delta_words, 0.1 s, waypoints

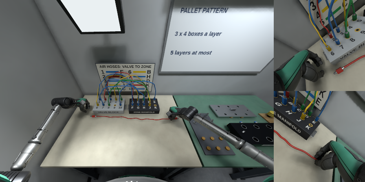R 256 601 390, -3 100 -1, -4 1 100, 2, tips 15 35 125, 25 52 126, 7 53 126, -10 40 66, -21 39 60. L -384 561 435, 3 100 -1, -1 -1 -100, 18, tips 15 -30 124, 24 -63 125, 6 -63 125, -10 -40 66, -22 -39 60. Base. Head 0 40. Camera 616, 0 65 76, 100 0 0

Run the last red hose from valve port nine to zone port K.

R down 4 near 2 ccw 1 tipleft 1 close 2t500504499i499497499m499493499r500500499l500500500 L away 1 cw 1 open 1t500500500i500500500m499500501r500501499l500500500 B500500500 E502501
